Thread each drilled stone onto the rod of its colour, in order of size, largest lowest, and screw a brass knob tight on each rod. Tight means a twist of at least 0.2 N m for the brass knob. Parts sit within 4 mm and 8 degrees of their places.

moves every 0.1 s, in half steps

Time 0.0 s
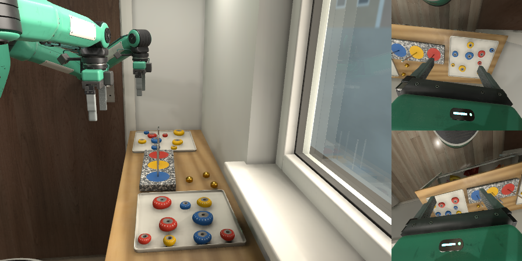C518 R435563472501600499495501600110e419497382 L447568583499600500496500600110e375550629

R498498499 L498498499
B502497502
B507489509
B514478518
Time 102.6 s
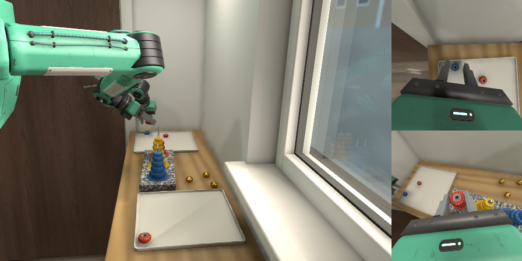C518 R464588548565561544555500417036e470519449 L443617636504587550600500493034e356531603

hold
hold
hold
hold
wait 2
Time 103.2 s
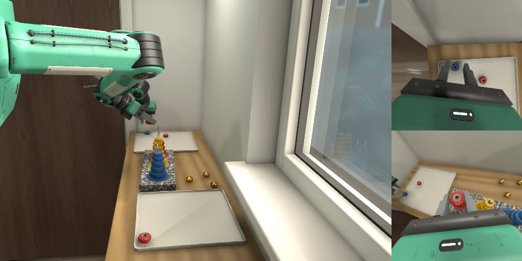C518 R464588548566561544555500417036e470519449 L443617636504587550600500493034e357531603

R498496495 L499494497
hold
hold
hold
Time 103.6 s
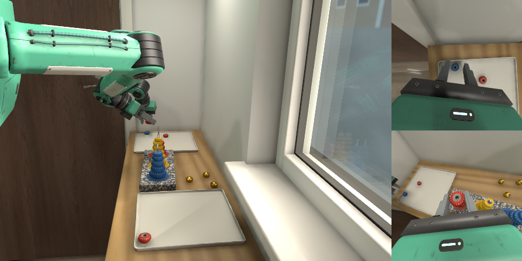C518 R464588548565562544555501417036e470519449 L443616636504587550600500493034e357531603

R507498503 L497502497
R516500509 L497508497
R524504515 L500516496
R527506519 L500522496
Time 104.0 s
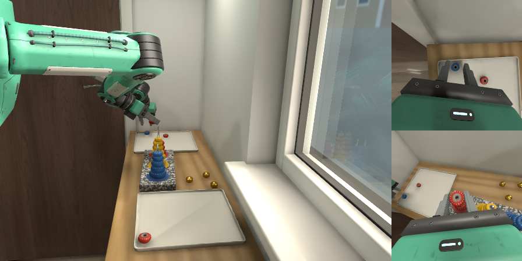C518 R468589551565562544555500417036e470520449 L443619636503587550600500493034e357531603

R524508515 L500524496
R516510509 L500524496
R507512503 L499520497
R501514498 L499518497
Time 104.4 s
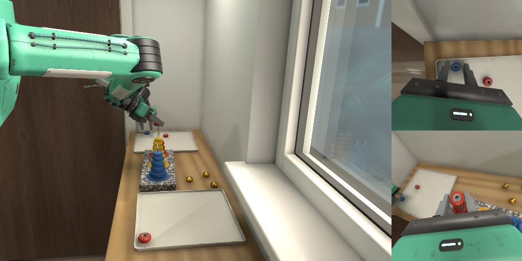C518 R471591553565562544555501417036e469522450 L443624636503587550600500493034e359534602

R499518497 L499516497
R497522497 L497514497
R497532497 L499510497
R497540497 L499508497
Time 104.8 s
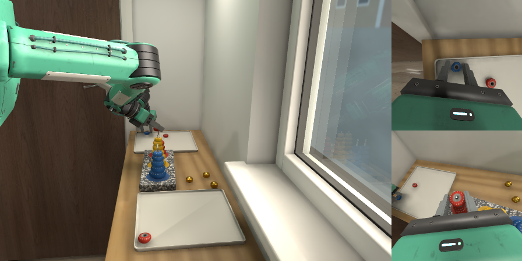C518 R471598553565561544555501417037e468526450 L444628636504587550600500493034e360535602

R497544497e486526511 L499506497
R497542497 L499504497
R497532497 L499502497
R497520497 L497502497
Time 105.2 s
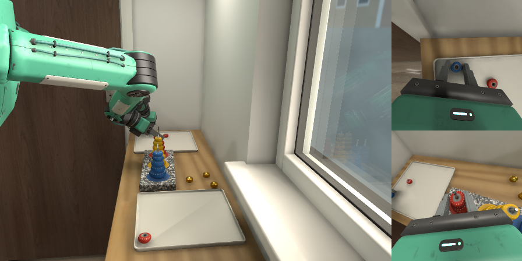C518 R471606553566561544555501417036e466531452 L444629636504587550600500493034e361536601

R497506497
hold
hold
R498498495500500500513 L498496499500500500485
hold
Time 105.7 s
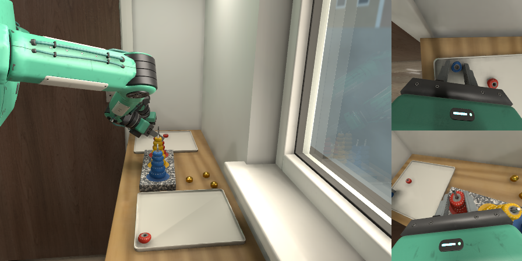C518 R471607553566561544555501417036e466532452 L443630636504587550600500493034e361536601

hold
hold
L499498497
hold
L499498497500500500490
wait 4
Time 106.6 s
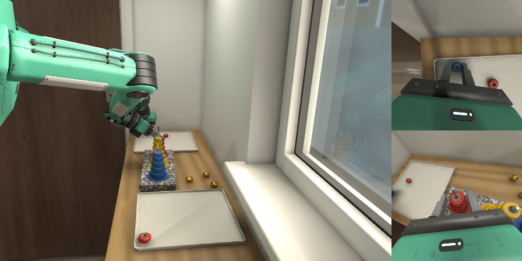C518 R471607553566561544555500417049e466532451 L443630636503587550600500493025e361536601

R485492489 L500480496
R470484480 L500460489
R452476465 L503444469501506498500
R442472449499502502489 L508438444503512499500
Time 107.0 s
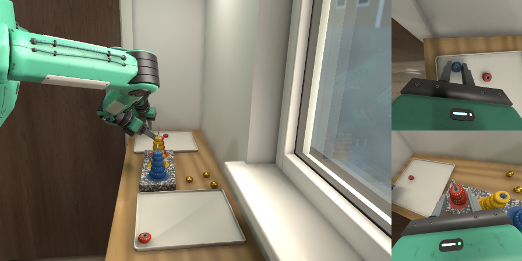C518 R464604548565562544555501417049e467530450 L444622632506587550599500490025e358534602

R448476430497504503500e516484483 L514446421502516501500
R464486414496506505500e523486473 L518460407500520500500
R485500403496510505500e533490456 L518468403500522500500
R498506398497510507500e535498448 L516470402500524500500
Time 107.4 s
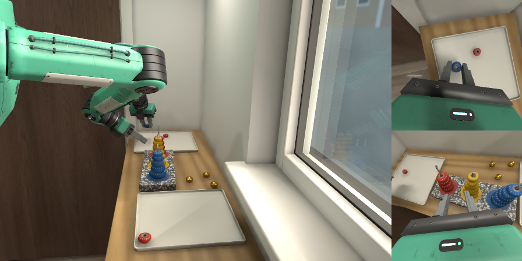C518 R457602530565565539551500414038e473527444 L448614613513586549597500475025e357531603

R504508399497510507500e535500443 L516468402500526500500
R505508397495512506500e534500441 L516468402500528500500
R502510398494514508500e528506443 L518468403500530500500
R502508398496514509500e528504438 L518468403499530502500
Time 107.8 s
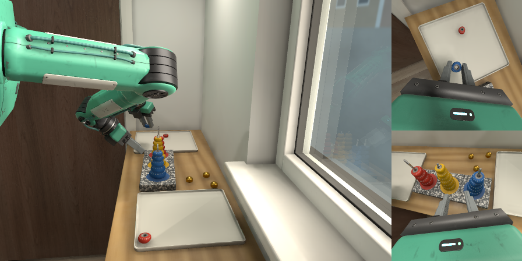C518 R459603511565569533545500411038e480527431 L452608595521586546591500458025e359531603

R502510398496512509500e527502435 L516470402499530502500
R504508399496512509500e523504434 L516470402500530500500
R504510399496514509500e523504429 L517468400498532499500
R502510398496514509500e521500428 L516468402500532500500
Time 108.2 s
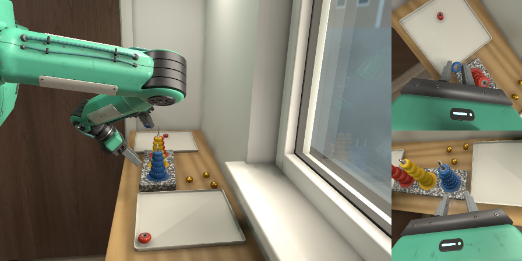C518 R460606487562575524535501406038e486528417 L456601572532587538577500436025e364531602

R502508398496514509500e518500427 L516468402500532500500
R506508400496514509500e516500422 L516470402500532500500
R508510400496514509500e514498416 L517468400500532500500e551496488
R510510399496512509500e512492411 L516470402500530500500
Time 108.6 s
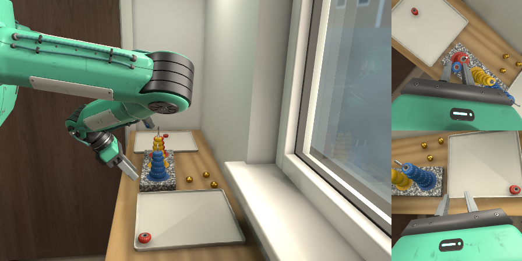C518 R461607469559579517527501404038e489528400 L460596554539587531562500422025e374531600

R516510402498512510500e505492406 L516470402500528500500
R520512402498512510500e502488398 L515472399500528500500
R527514402498512510500e496484393 L515476399498528499500
R530514404497512507500e491484395 L517482400498526499500
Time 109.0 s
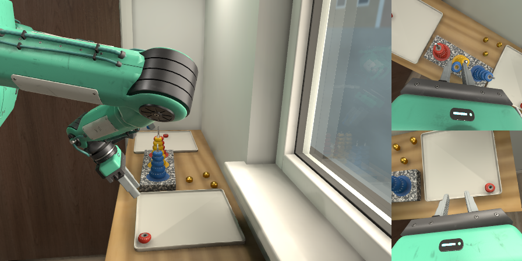C518 R467611446554584510518501402038e490525379 L464590531545587521542500409025e387531596

R531516411498510505500e487480402 L517488400500524500500
R533516418499508506500e477490395 L515494404500522500500
R530512430499506506500e468506396 L512496415500518500500
R521510439498506504500e471508410 L510500430500514500500
